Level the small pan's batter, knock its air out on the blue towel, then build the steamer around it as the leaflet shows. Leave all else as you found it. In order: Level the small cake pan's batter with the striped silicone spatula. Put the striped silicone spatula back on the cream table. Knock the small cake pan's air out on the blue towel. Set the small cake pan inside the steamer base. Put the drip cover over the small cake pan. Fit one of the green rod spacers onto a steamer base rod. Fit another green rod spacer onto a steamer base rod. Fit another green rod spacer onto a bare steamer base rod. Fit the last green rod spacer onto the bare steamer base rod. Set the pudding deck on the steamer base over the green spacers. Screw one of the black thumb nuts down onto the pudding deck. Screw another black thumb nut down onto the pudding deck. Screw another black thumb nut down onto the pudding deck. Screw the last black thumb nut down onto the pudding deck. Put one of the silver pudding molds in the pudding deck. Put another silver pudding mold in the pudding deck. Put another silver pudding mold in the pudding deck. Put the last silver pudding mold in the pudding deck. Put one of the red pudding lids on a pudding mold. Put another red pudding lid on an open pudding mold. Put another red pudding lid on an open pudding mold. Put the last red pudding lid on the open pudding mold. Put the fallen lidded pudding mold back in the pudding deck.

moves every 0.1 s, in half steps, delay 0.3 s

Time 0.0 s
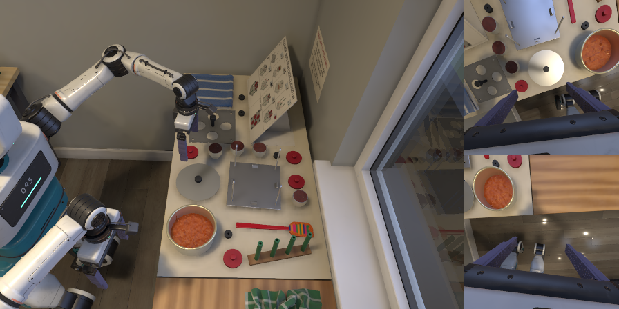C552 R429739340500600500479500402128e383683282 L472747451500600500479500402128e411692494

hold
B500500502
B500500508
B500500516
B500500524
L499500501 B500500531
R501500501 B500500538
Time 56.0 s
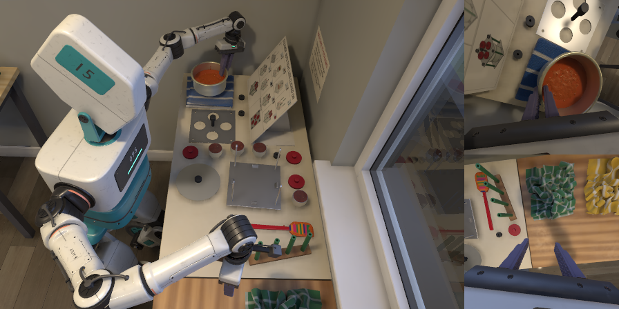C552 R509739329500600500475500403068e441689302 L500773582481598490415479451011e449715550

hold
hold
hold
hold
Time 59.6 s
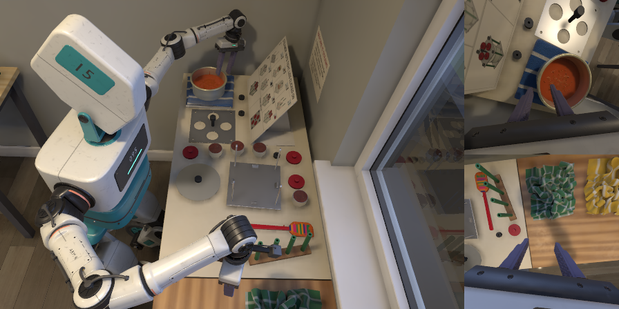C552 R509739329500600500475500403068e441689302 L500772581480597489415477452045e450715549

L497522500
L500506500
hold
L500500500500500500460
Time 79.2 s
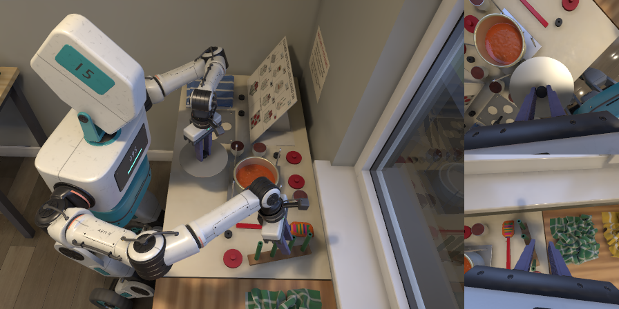C552 R550749358536593490474500403034e463693328 L484752442500600500434500425027e492703515

R532536521498500490500 L605508494500472497500
R513526506500500494500 L604508492500472497500
L599508492500472497500
L580508494500476497500
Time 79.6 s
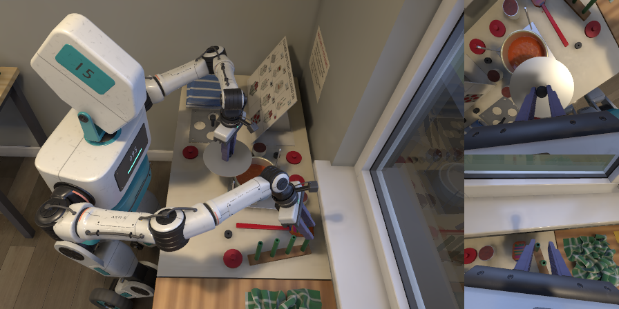C552 R572755373553583485474500403034e470700346 L509750441499600500453500412027e493702512

L559506497500484497500
L533504500500492497500
hold
L501500499
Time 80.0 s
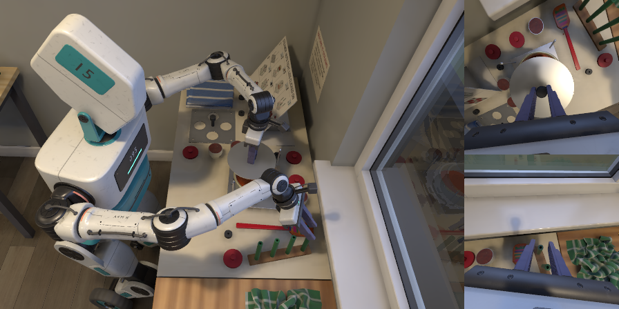C552 R573759374555582485474500403034e471702347 L527751440499600500470500405027e497702505

hold
R500504500 L500504500
R501522499 L500522500
R503542500 L501544499
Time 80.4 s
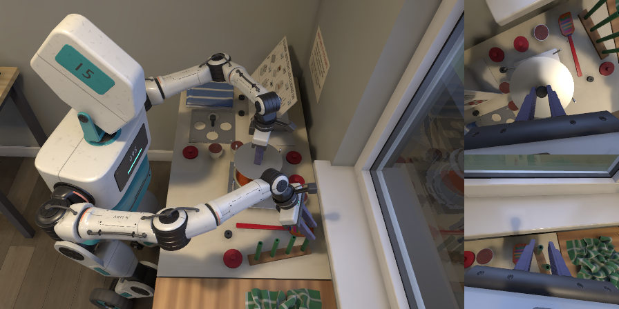C552 R573758374556582485474500403034e471702347 L533752440500600500475500403027e497703504

R503552500 L503560497
R501548501500500500466 L501566499e502522504
R500530500 L500554500
L497536500
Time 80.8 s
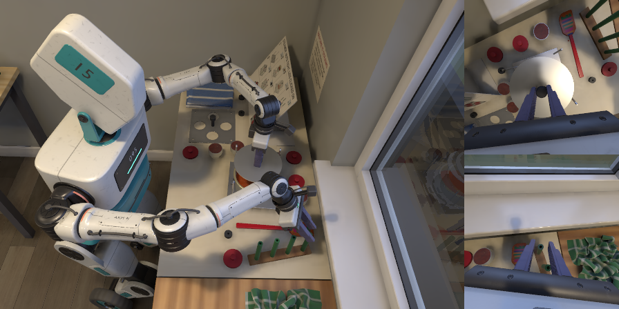C552 R574761374556582485474500403034e471704347 L533755440501600500475500403027e497705504

L499524501
L500520500500500500515
L501512499
hold
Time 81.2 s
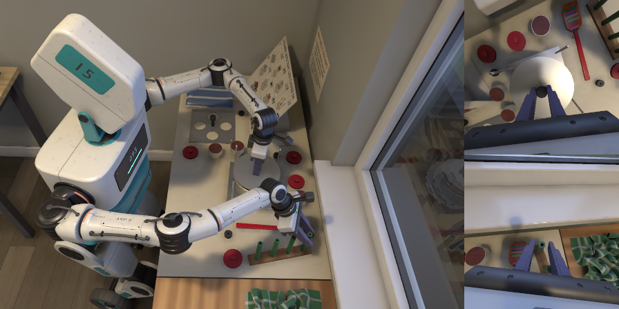C552 R574770374555582485474500403034e471707347 L533768439500600500475500403027e498709505

hold
L499500501
hold
hold
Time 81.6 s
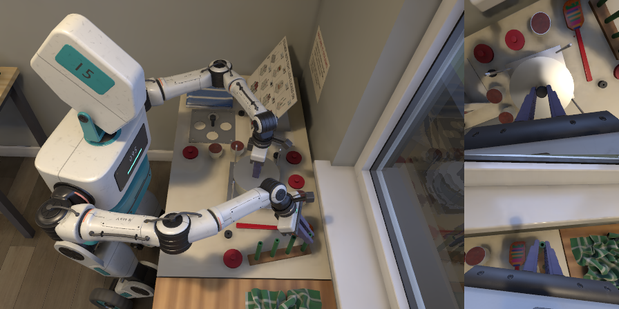C552 R574770374555582485474500403014e471707347 L533771439500600500475500403027e498711505

hold
R500470500 L500470500
R499436504499498499500 L496438502500500497500
R489412525500492500500 L481410512495500485500
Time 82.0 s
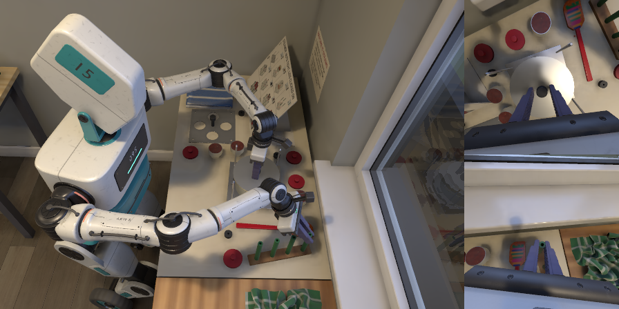C552 R574770374555582485474500403014e471707347 L533771440500600500475500403042e497711506

R477406549500484500500 L463398526493500472500
R463414580499472501500 L454390534490500464500e453458573
R456428600499466501500 L449390532489500461500e448460569
R452438610500462500500 L449392532491500462500e451466558
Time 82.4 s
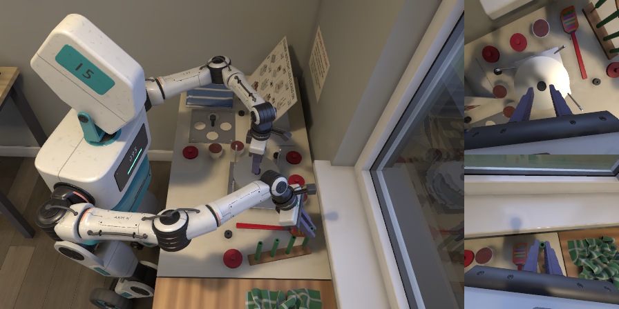C552 R573758376556582487477500403014e471701347 L532759440505600498475500403042e496707508

R448440612500462500500 L452398532491500465500e454474548
R451438609500464500500 L460418526493500472500e462478536
R456446600501466501500 L473444518495500482500
R468480568501476501500 L488472511498500490500
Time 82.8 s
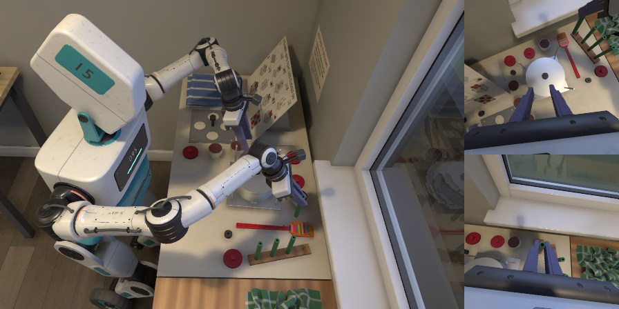C552 R564742396557582500500499400014e468692347 L521736448534594491474500403042e485698523

R484512536500486500500
R495518514
R499508504
L499500499
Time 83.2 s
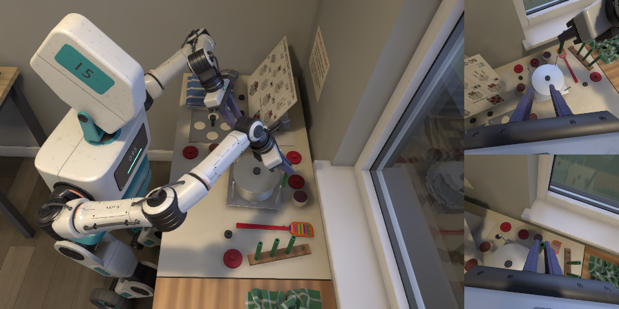C552 R554731416556582513524499403014e467687352 L515722452548587487474500403042e479695529

hold
hold
hold
hold
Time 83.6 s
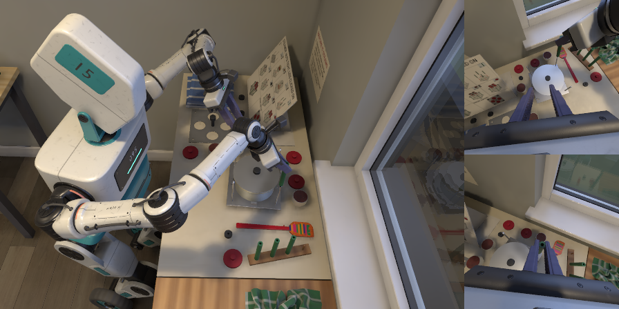C552 R553734418556582514526499403014e468688352 L515723452548587488474500403042e479695528

R501500499
hold
hold
hold
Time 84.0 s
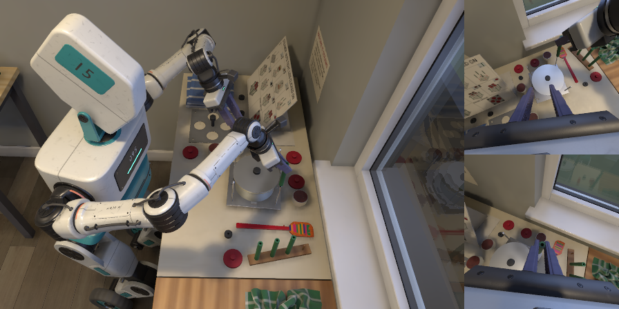C552 R553734418556582514526499403014e468688352 L515722452548587488474500403042e479695528

R500502500
R500504500
R500508500
R500510500
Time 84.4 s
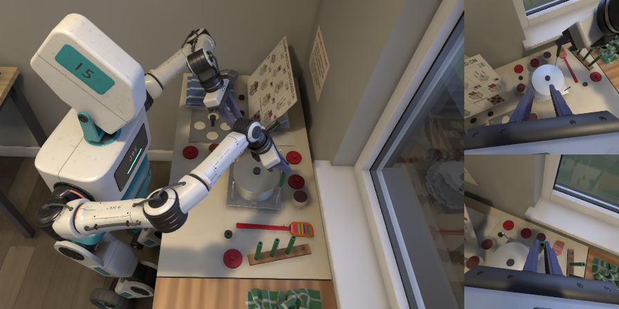C552 R554734418556582514526499403014e468688352 L515722452548587488474500403042e479695528

R500510500
R500510500
R500510500
R500508500
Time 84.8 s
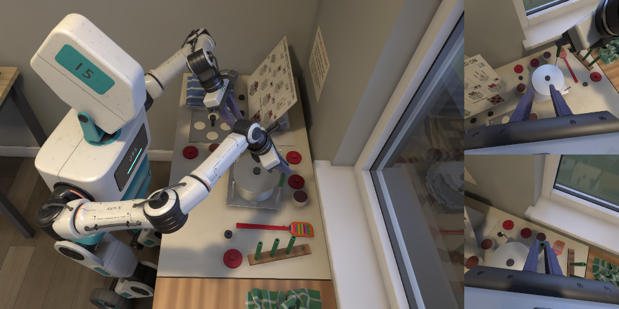C552 R554735418556582514526499403014e468689351 L515722452548587488474500403042e479695528

R500508500
R500510500
R500508500
hold
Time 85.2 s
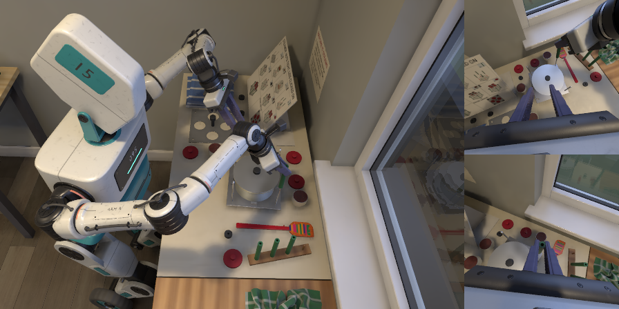C552 R554737418556582514526499403014e468690351 L515722452548587488474500403042e479695528

R500500500500500500500
hold
hold
hold
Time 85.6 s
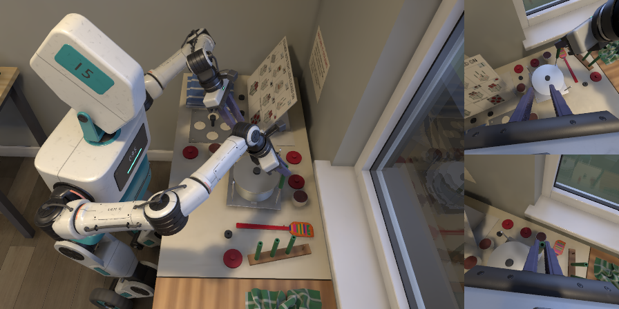C552 R553738418556582515526499403014e468690351 L515722452548587488474500403042e479695528

hold
hold
R500498500500500503500
R500494500
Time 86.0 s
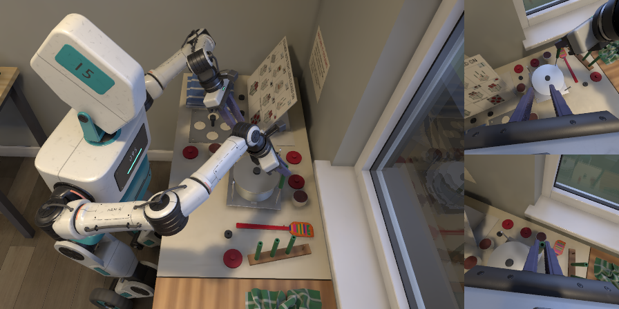C552 R553738418556582515526499403014e468690350 L515722452548587488474500403042e479695528

hold
R499498499
hold
R499500499500498500500
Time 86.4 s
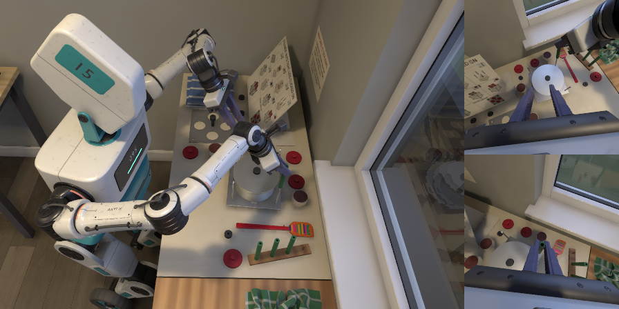C552 R554737418555582515526500403014e468690351 L515722452548587488474500403042e479695528

hold
hold
R500500500
hold
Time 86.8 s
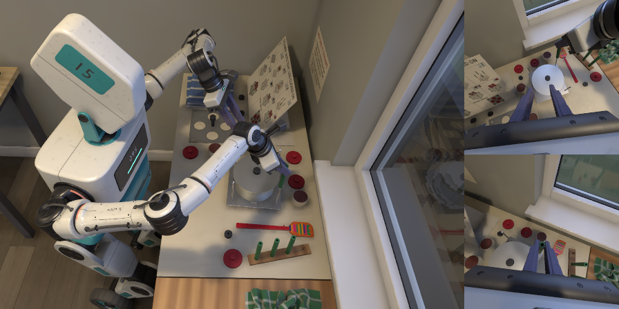C552 R553737418555582515526500404014e468690350 L515722452548587488474500403042e479695528

R500502500
R500506500
R499508499500502500500
R499508499
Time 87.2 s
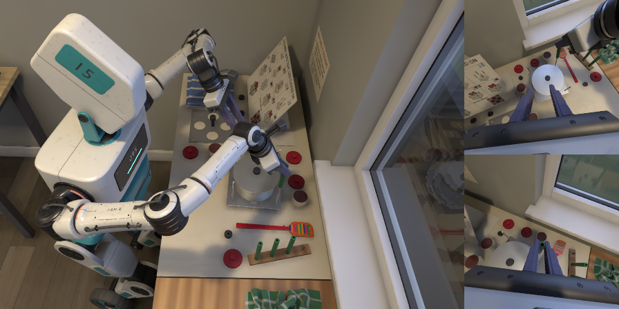C552 R553737418555582515527500404014e468690350 L515722452548587488474500403042e479695528

R500508500
R500510500
R500500500
hold
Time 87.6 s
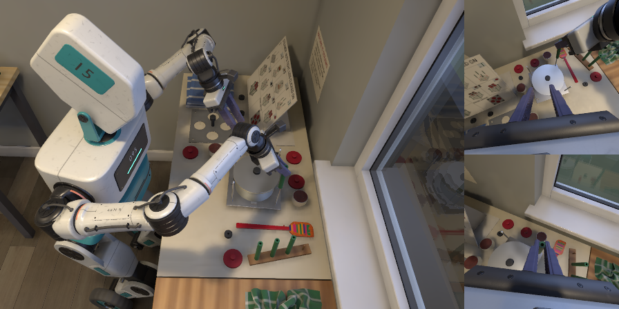C552 R553738418556582515526500403014e468690350 L515722452548587488474500403042e479695528

hold
hold
hold
hold
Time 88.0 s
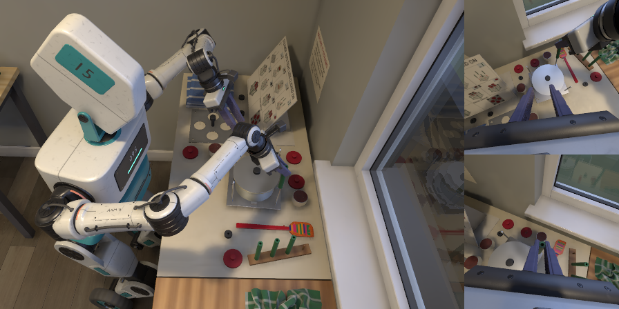C552 R553738418555582515526500403014e468690350 L515723452548587488474500403042e479695528

R501498501499500501500
R503494500
hold
hold
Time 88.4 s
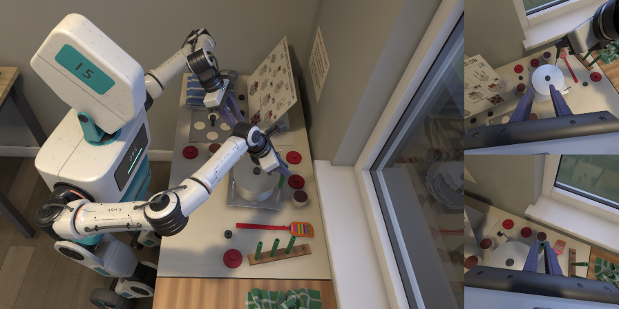C552 R553738418555582515526500403014e468690350 L515722452548587488474500403042e479695528

R500500500
hold
hold
hold
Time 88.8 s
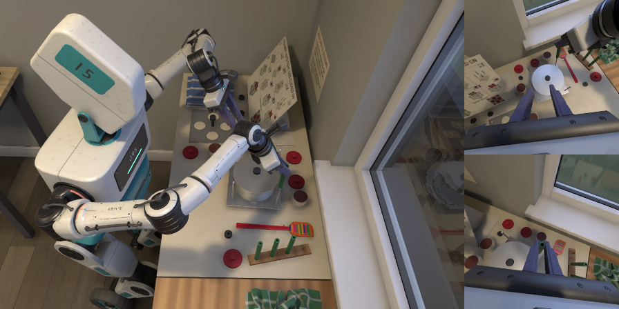C552 R554737418555582515526500403014e468690351 L515722452548587488474500403042e479695528

hold
R499500501
hold
hold
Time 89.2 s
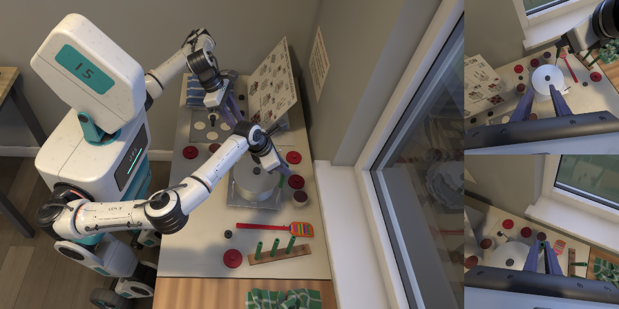C552 R554737418555582515526500403014e468690351 L515722452548587488474500403042e479695528

hold
R500502500
R500506500
R501508499501500499500
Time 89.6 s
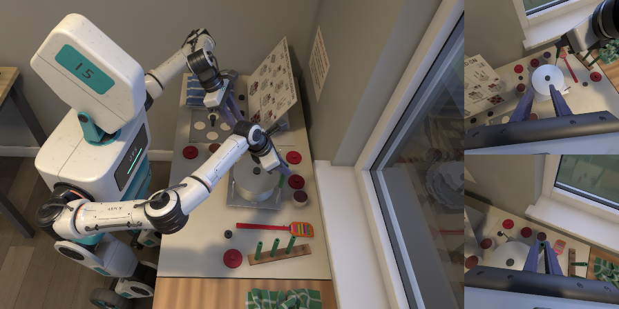C552 R554737418555582515526500403014e468690351 L515722452548587488474500403042e479695528

R503508500
R501506499
R500504500
hold
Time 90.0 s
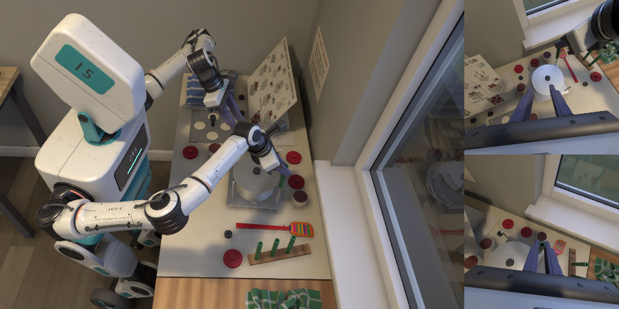C552 R554738418555582515526500403014e468690351 L515722452548587488474500403042e479695528

hold
hold
R499522501
R500548500
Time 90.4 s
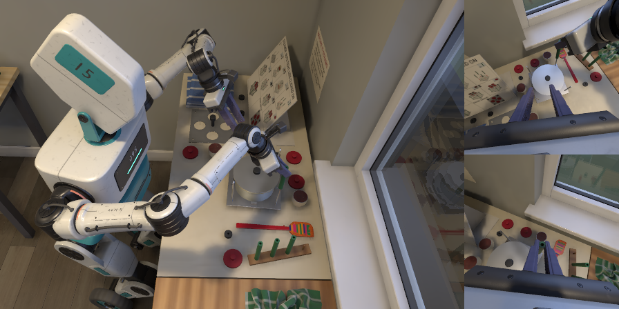C552 R554739418555582515526500403014e468691350 L515722452548587488474500403042e479695528

R501572499
R500584500
R500588500
R500580500
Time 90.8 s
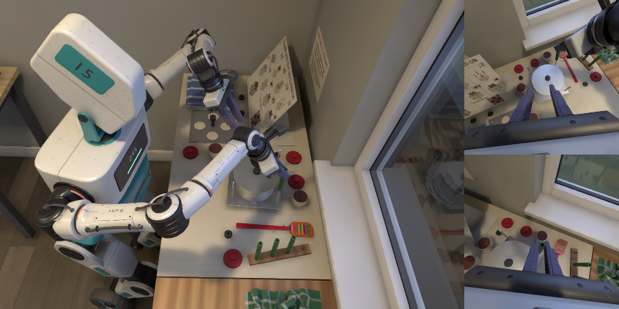C552 R554744418555582515526500403014e469693350 L515722452548587488474500403042e479695528

R500562500
R500544500500498500512
R500522500
R499508499
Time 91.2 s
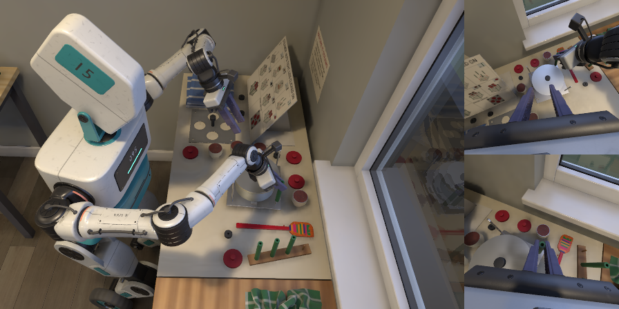C552 R554762418556582515526500403014e471701349 L515722452548587488474500403042e479695528

hold
R500500500
hold
hold
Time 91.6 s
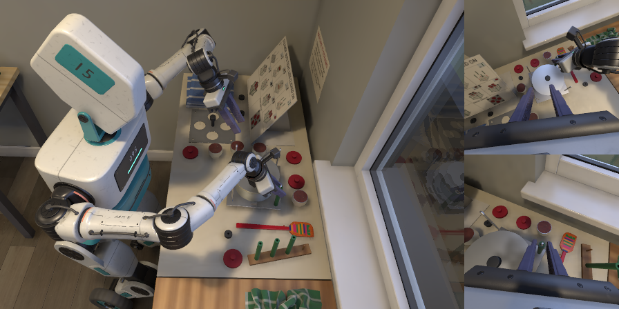C552 R554768418555582516527500404026e471704348 L515722452548587488474500403042e479695528

hold
hold
R500472500
R500442500
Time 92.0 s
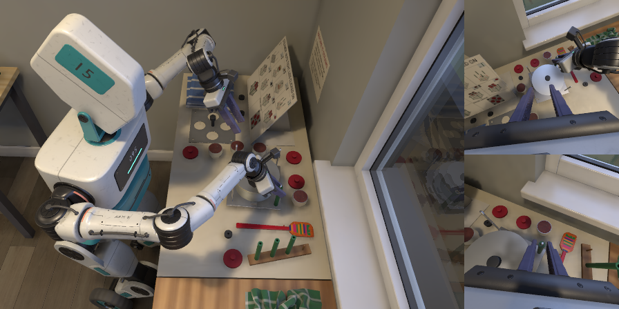C552 R554768418555582515527500404026e471704348 L515722452548587488474500403042e479695528

R498410496500502500500
R497394489499502501500 L501502496500500500492
R488400460499506507500 L510508480
R476422428501512514500 L523516459
